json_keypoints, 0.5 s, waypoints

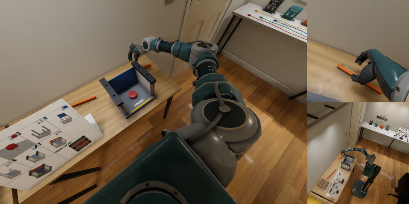R 697 -296 117, 8 36 -93, 100 -4 7, 40, tips 15 19 124, 23 75 126, 6 74 126, -10 40 66, -21 39 59. Base. Head -37 62. Camera 105 -44 661, 37 -28 -89, -60 -80 0
{"arm": {"points": [687.8, -338.9, 228.6, 667.2, -294.8, 114.8, 727.4, -297.3, 119.0], "thumb": [15.0, 19.2, 124.4], "index": [23.4, 74.7, 125.7], "middle": [6.1, 74.4, 125.6], "ring": [-9.9, 40.1, 66.4], "little": [-21.1, 39.3, 59.2]}, "base": [0.0, 0.0, 0.000], "head": [-0.650, 1.090]}

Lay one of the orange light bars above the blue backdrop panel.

{"arm": {"points": [696.1, -379.6, 172.3, 676.0, -323.9, 63.7, 735.0, -335.6, 63.4], "thumb": [15.2, 19.5, 124.1], "index": [23.5, 74.6, 125.7], "middle": [6.1, 74.2, 125.1], "ring": [-9.9, 40.1, 65.9], "little": [-21.6, 39.4, 58.4]}, "base": [0.1, 0.0, 0.000]}
